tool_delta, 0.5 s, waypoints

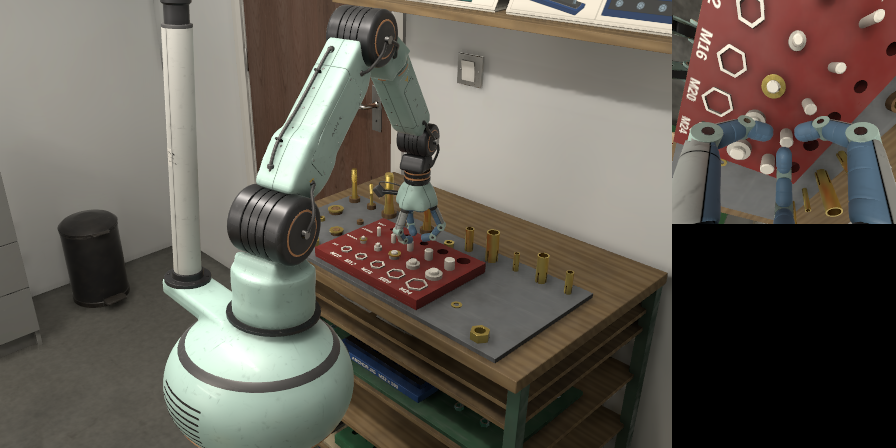R 166 772 1489, 0 100 1, 75 -1 66, 26, tips 0 -22 132, 19 11 132, -17 10 133. Base. Camera 1681, -1 44 90, 100 3 0

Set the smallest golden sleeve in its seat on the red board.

R363628496500500500499t500501500i499500500m499500500
